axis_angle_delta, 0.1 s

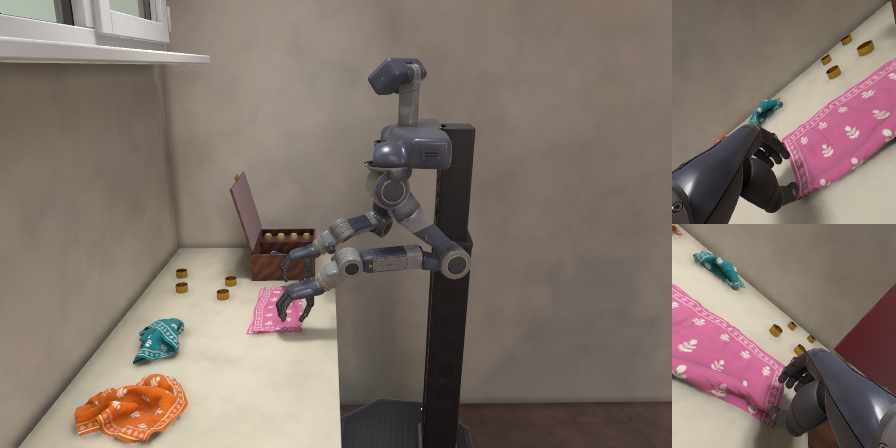R 396 -26 845, 26 4 -97, 95 14 26, 34, tips 15 22 124, 21 71 125, 4 71 125, -13 72 122, -27 74 109. L 342 243 847, 25 4 -97, -96 -15 -26, 35, tips 15 -22 124, 21 -71 125, 4 -72 125, -12 -72 122, -28 -74 109. Base. Camera 42 1574 1542, 12 -95 -29, -99 -13 0

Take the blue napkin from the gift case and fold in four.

right position: 0.0 0.0 0.0; gripper: 3.4; thumb: 0.0 0.0 0.0; index: 0.0 0.1 0.0; middle: 0.0 0.0 0.0; ring: 0.0 0.0 0.0; little: 0.0 0.0 0.0
left position: 0.0 0.0 0.0; gripper: 3.4; thumb: 0.0 0.0 0.0; index: 0.1 0.0 0.0; middle: 0.0 0.0 0.0; ring: 0.0 0.0 0.0; little: 0.0 0.0 0.0
base: 0.0 0.0 0.0
